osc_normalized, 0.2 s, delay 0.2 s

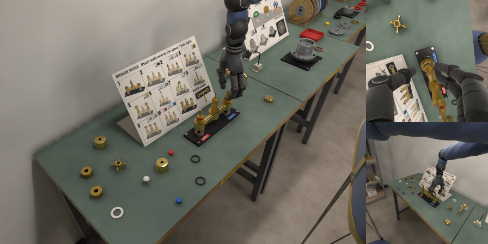R 595 -406 135, 1 0 -100, -80 59 0, 50, tips 0 -37 176, 15 35 178, -15 35 178. Camera 313 507 844, 34 -64 -69, -88 -47 0

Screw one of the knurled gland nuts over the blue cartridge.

[0.084, 0.138, 0.181, 0.002, -0.001, 0.084, 0.34, 0.000, 0.000, 0.000, 0.000, 0.000, 0.000, 0.000, 0.000, 0.000]
